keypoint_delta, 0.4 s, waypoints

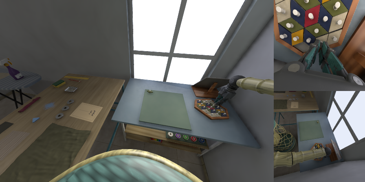R 727 623 545, -1 100 0, 6 0 100, 10. Camera 670, 0 67 75, 100 0 0

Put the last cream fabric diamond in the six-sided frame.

R500502500500500486501500513
